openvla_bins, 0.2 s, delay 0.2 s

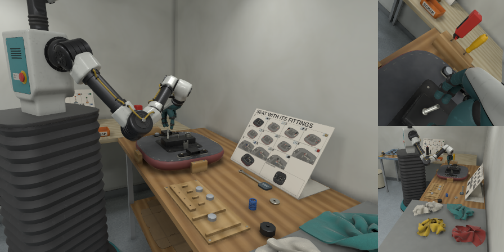R -104 -2 1227, -1 97 25, -60 -21 77, 38, tips 15 20 125, 23 73 125, 6 73 125, -10 40 66, -21 39 60. Base. Camera 473, 2 -97 -26

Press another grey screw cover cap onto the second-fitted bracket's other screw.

143 147 101 128 121 125 100 128 128 128 128 128 128 128 128 128 128 128 128 128 128 128 128 128 128
